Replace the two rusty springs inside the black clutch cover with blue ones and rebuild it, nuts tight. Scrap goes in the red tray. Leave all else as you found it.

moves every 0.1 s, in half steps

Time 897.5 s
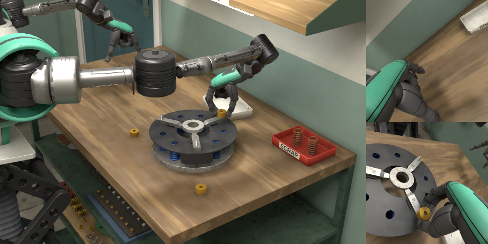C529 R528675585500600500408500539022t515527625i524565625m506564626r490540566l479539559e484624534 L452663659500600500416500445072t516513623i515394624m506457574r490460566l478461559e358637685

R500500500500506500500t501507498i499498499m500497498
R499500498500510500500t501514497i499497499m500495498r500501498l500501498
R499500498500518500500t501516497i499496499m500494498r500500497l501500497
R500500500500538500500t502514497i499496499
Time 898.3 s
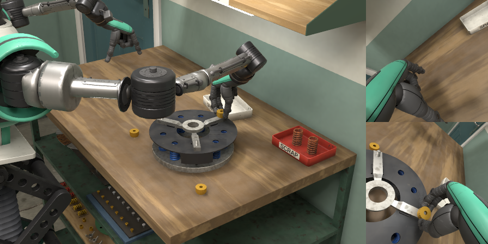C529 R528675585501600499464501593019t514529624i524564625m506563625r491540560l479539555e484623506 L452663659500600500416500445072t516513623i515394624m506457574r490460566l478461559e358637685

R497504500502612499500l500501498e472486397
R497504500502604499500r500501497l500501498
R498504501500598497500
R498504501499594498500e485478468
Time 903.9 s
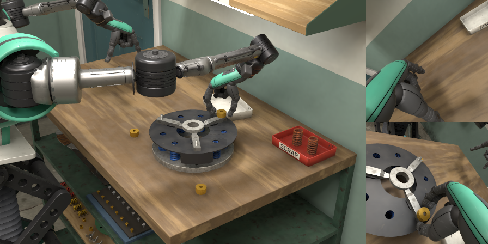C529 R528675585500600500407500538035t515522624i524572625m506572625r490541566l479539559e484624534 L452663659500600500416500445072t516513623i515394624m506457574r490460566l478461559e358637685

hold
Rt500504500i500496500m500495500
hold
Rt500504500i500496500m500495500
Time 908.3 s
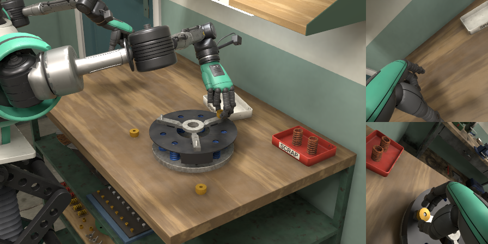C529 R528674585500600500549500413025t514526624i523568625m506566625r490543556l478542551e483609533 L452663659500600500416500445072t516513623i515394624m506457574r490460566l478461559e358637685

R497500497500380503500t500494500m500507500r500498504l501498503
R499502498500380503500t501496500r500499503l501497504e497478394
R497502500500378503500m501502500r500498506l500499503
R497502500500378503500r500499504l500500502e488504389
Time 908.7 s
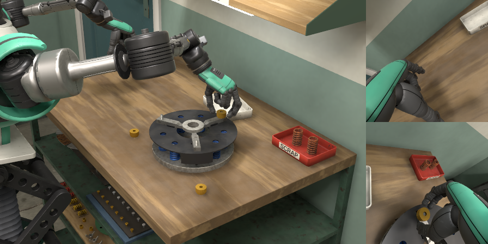C529 R528674585500600499598500479035t515522624i523571625m506572625r490541561l478540555e483605512 L452663659500600500416500445072t516513623i515394624m506457574r490460566l478461559e358637685

R497502500503380503500r500500504l500500502
R498500501503384503500r500500502e479518406
R500500500503388503500r500500502l500500502
R500500500503396503500r500500502
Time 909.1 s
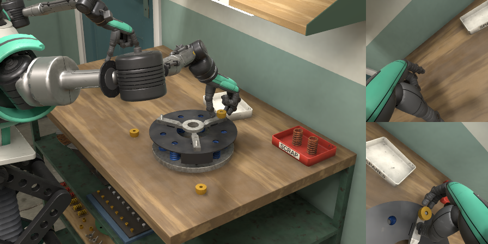C529 R527674585500600499583501556035t515521624i523571625m507572625r490541564l478539557e479608494 L452663659500600500416500445072t516513623i515394624m506457574r490460566l478461559e358637685

R502500499503408503500l500500502
R503500500503414503500r500499501
R501498502503416503500
R501498502501416502500l501500501e509542511
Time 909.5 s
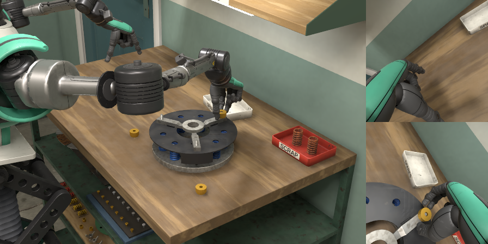C529 R527674585500600499537501593035t515521624i523571625m507572625r490540566l478539559e478613490 L452663659500600500416500445072t516513623i515394624m506457574r490460566l478461559e358637685

R500500500501414502500e515558524
R502502499501402502500e522560550
R500502500503388503500
R500498503503378503500
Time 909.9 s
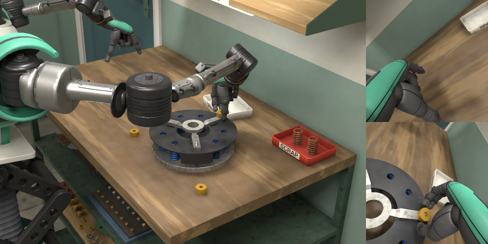C529 R528674585500600500469500595035t515521624i523571625m507572625r490540566l479539559e482624499 L452663659500600500416500445072t516513623i515394624m506457574r490460566l478461559e358637685

R500500503501376502500
R500500503501378502500e510498651
R500498500500386500500
R500496500499424498500
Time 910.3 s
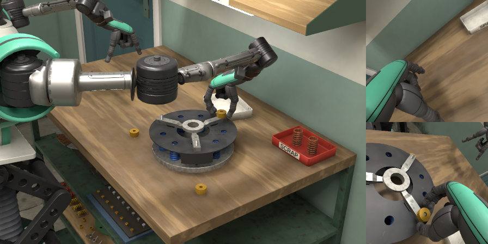C529 R528675585499600501410499544035t515521624i523571625m507572625r490540566l479539559e485625527 L452663659500600500416500445072t516513623i515394624m506457574r490460566l478461559e358637685

R500496500497466500500
hold
R500496497499500498500
hold
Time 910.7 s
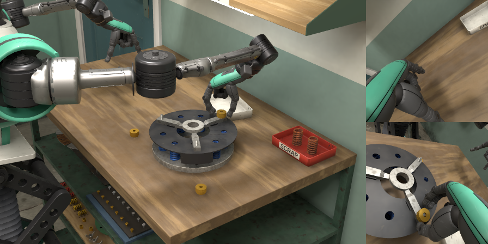C529 R527675585499600500407499537035t515521624i523571625m507572625r490540566l479539559e484625534 L452663659500600500416500445072t516513623i515394624m506457574r490460566l478461559e358637685

hold
hold
R503500500t500504501i500497501m500495500
hold
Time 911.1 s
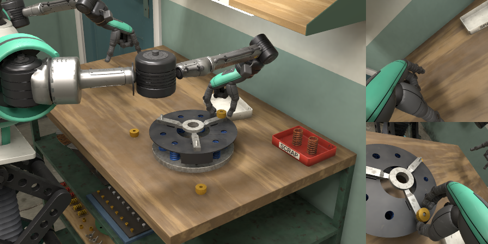C529 R528675585500600500407500538032t515523625i523570625m507569625r490540566l479539559e484625534 L452663659500600500416500445072t516513623i515394624m506457574r490460566l478461559e358637685

R502500499500502500500t500505500i500496500m500495500
R502500499t500506500i500494500m500495500
R502500499500502500500t500506500i500494500m500495500
R500500500500502500500t500505500i500495500m500495500
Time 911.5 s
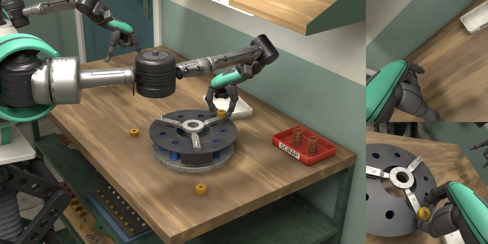C529 R528675585500600500408500539022t515527625i524565626m507565626r490540566l479539559e484625534 L452663659500600500416500445072t516513623i515394624m506457574r490460566l478461559e358637685

R500500500499506498500t500503499i500498499m500498499
R500500500500508500500t501510497i500496498m500496498r500501499l500500499
R502500499500516500500t502516495i499494498m499493497r500500497l500500497
R499500498500530500500t502517495i499492498m499492497
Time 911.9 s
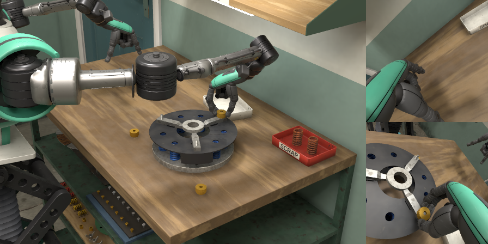C529 R528675585500600500411500546020t515529624i524564625m506564626r491540564l479539557e485625531 L452663659500600500416500445072t516513623i515394624m506457574r490460566l478461559e358637685

R499502498499564498500m499491496r500500497e507496401
R499502498500598497500r500500497l501501498
R499502498500616497500i498492498m500493497l501501498
R499502498502620499500r500500497l500501498e478488365
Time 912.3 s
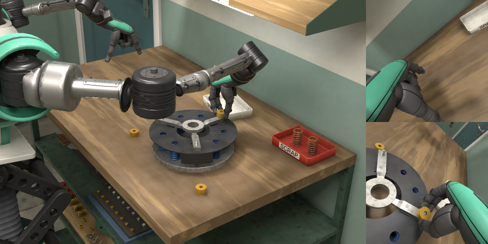C529 R528675585501600499458501591019t514529624i524563625m506563625r491540561l479540555e484624508 L452663659500600500416500445072t516513623i515394624m506457574r490460566l478461559e358637685

R497502500502614499500
R497504500502608499500r499500497l500500498
R497504500502600499500
R499504498499594498500t504516496r500501498l500501498e483478462
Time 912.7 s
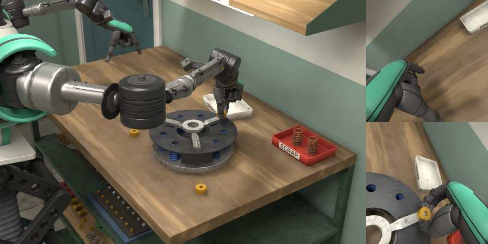C529 R528675585500600500530500596019t513529624i524563625m506563625r490540558l479541553e479621491 L452663659500600500416500445072t516513623i515394624m506457574r490460566l478461559e359637685

R500504500499592498500
R498504501499592498500
R500504500499596498500t505516495r499501499l500501499
R500502500497602497500
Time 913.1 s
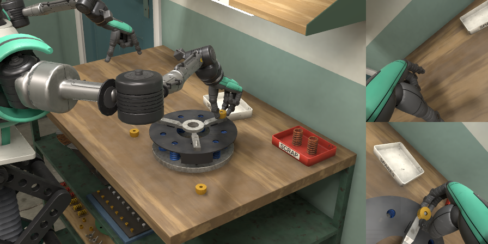C529 R528675585499600501581500559019t513530624i524563625m506563625r490541557l478542552e478618489 L452663659500600500416500445072t516513623i515394624m506457574r490460566l478461559e358637685

R500502500497612497500
R501502502497618497500r500502499
R503500500496622498500
R503500500495622497500e521488612
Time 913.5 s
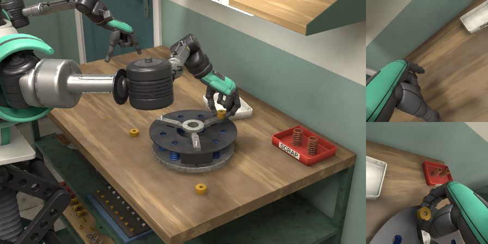C529 R528675585499600501598501483019t513530624i524563625m506563625r490543556l478542551e483617503 L452663659500600500416500445072t516513623i515394624m506457574r490460566l478461559e358637685

R502500499495624497500
R502498499495624497500t507516495
R502498499496622498500e497500612
R503498500497622497500e488482617
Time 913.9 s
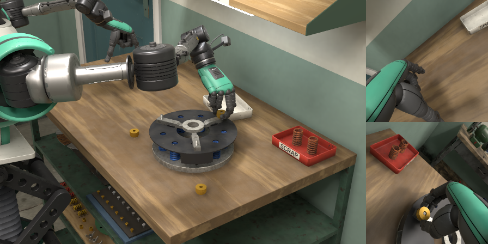C529 R528675584499600500553501415017t510530624i524563625m506562624r490543556l478542551e485617524 L452663659500600500416500445072t516513623i515394624m506457574r490460566l478461559e358637685

R503496500497622497500t511516496i498492497m500494498e478474612
R504494502497602497500e475482593
R507494502499558498500t514516496i498491497m500496499
R508494501
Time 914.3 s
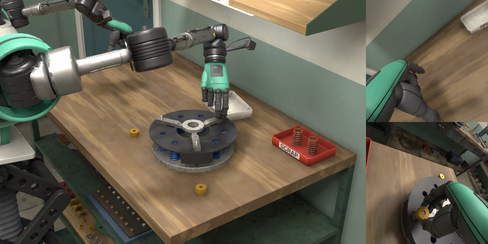C529 R527676585499600500500500400015t508532623i523564625m506560624r490543556l478542551e482613541 L451663659500600500416500445072t516513623i515394624m506457574r490460566l478461559e358637685

Ri499489496
hold
Rt512511497i498491497m500498499
R506494500t505504500i499497500m500499500
R500492500t500499500i500501500m500501500
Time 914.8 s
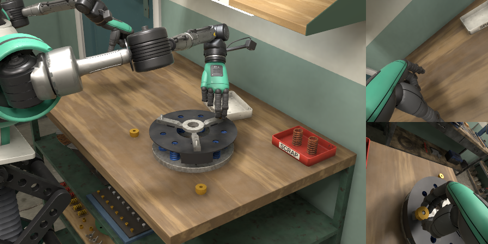C529 R527675585500600500500500400016t508531623i523565626m506560624r490543556l478542551e482613542 L452663659500600500416500445072t516513623i515394624m506457574r490460566l478461559e358637685

R500490500t500499500i500501500m500501500
R500490500500502500500t500498500i500502500m500502500
R500486500t501498500i500502500m500503500
R497482500500498500500t502495500i500505500m500506500r500499501l500500501
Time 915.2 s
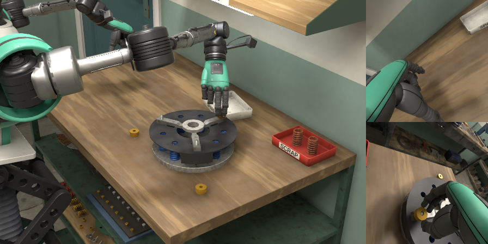C529 R527673585500600500499500400021t508529623i523567626m506563624r490543556l478542551e482612541 L452663659500600500416500445072t516513623i515394624m506457574r490460566l478461559e358637685

R486472502500476500500t505489501i500510500m500512501r500498504l501498503
R470464502500452500500t505486501i500512500m500515501l501497505e498442462
R449468505501428502500t505490501i500508500r500499507l500499503e494430444
R430482505500416503500r500499505l501498503e496440440
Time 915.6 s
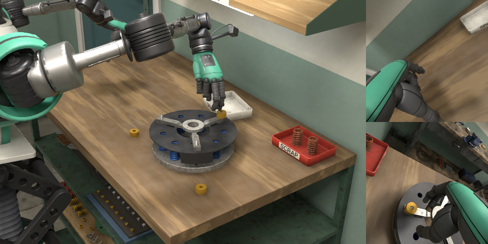C529 R520667586500600500535500406048t513516625i523579626m506578625r490541562l478540555e481603534 L452663659500600500416500445072t516513623i515394624m506457574r490460566l478461559e358637685

R419496507500408503500t502498500r500500504l501499503
R417500509500408503500r500500502
R419498510500408503500r500500502l500500502
R417502509500408503500
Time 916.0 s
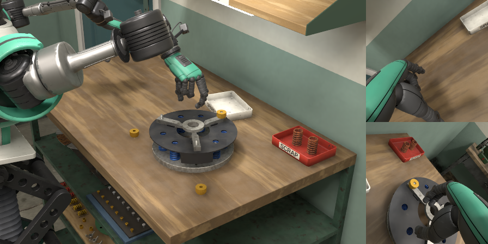C529 R503667588500600500584500446049t515514625i523579626m506579625r490540565l479539558e481597521 L452663659500600500416500445072t516513623i515394624m506457574r490460566l478461559e358637685

R417500509500408503500l500500501
R417500509501408502500r500500501l500500501
R419500510501408502500
R417502509500408503500e493508437
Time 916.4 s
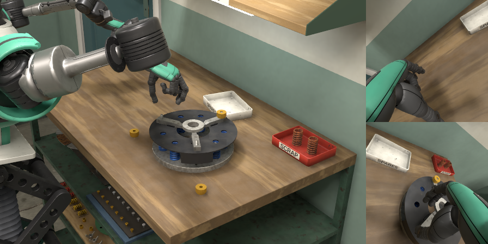C529 R487667590501600500600499508049t515514625i523579626m506579625r490540566l478539559e480597509 L452663659500600500416500445072t516513623i515394624m506457574r490460566l478461559e358637685

R420506509500408503500e492510436
R421512510501408504500e491518441
R431528512501408504500e494528447
R444544515500408503500e497532457
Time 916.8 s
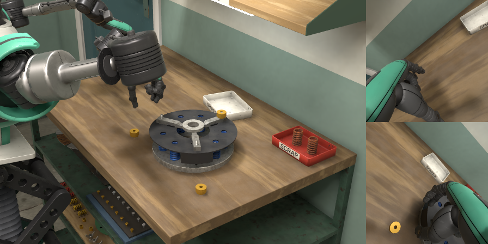C529 R472671593500600500575500566049t515514625i523579626m506579625r490540566l478539559e478600498 L452663659500600500416500445072t516513623i515394624m506457574r490460566l478461559e358637685

R454562508500408503500
R462570499501410504500e499562453
R475572493503424503500e501564462
R489564494503444503500e500544479
